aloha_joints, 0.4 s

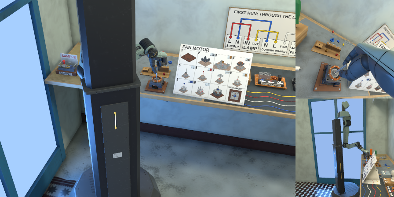R joints 75 -17 123 18 -67 -27, 252 -347 131, 5 -8 -100, 65 -76 9, 9, tips 19 37 149, 21 77 150, 8 52 86, -13 49 75. Torso joints 777. Base. Camera -1432 219 1183, 78 -24 -58, -28 -96 1
[1.310, -0.292, 2.142, 0.308, -1.174, -0.468, 0.08, 0.019, 0.037, 0.149, 0.021, 0.077, 0.150, 0.008, 0.052, 0.086, -0.013, 0.049, 0.075, 0.777, 0.000, 0.000, 0.000]

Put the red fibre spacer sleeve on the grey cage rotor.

[1.310, -0.291, 2.152, 0.307, -1.186, -0.464, 0.09, 0.020, 0.035, 0.149, 0.020, 0.078, 0.150, 0.008, 0.052, 0.089, -0.013, 0.048, 0.079, 0.777, 0.000, 0.000, 0.000]
